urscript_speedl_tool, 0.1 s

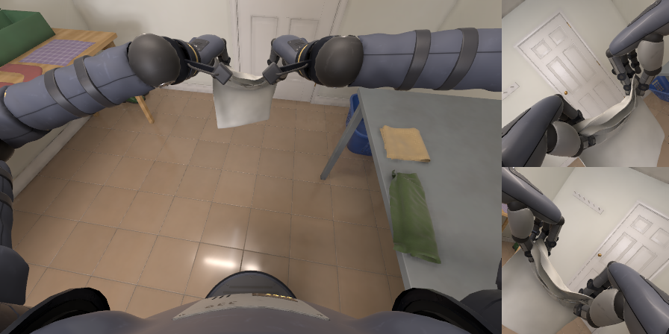R 57 274 479, -18 87 46, -31 -50 81, 2, tips 17 34 126, 24 50 126, 3 52 126, -13 48 121, -28 49 109. L -66 274 480, 18 87 46, -32 50 -81, 0, tips 16 -38 125, 20 -54 126, 3 -52 126, -13 -48 122, -28 -49 109. Base. Head 0 55. Camera 592, 0 82 57, 100 0 0

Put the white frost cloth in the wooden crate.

speedl(in_tool([0.000, 0.000, 0.000, 0.00, 0.00, 0.00]), a=5) # right
rq_move(255) # right
set_thumb([0.000, 0.000, 0.000]) # right
set_index([0.000, 0.000, 0.000]) # right
set_middle([0.000, 0.000, 0.000]) # right
set_ring([0.000, 0.000, 0.000]) # right
set_little([0.000, 0.000, 0.000]) # right
speedl(in_tool([0.000, 0.000, 0.000, 0.00, 0.00, 0.00]), a=5) # left
rq_move(254) # left
set_thumb([0.000, 0.000, 0.000]) # left
set_index([0.000, 0.000, 0.000]) # left
set_middle([0.000, 0.000, 0.000]) # left
set_ring([0.000, 0.000, 0.000]) # left
set_little([0.000, 0.000, 0.000]) # left
set_base([0.036, 0.000, -0.14])
set_head([0.00, 0.00])
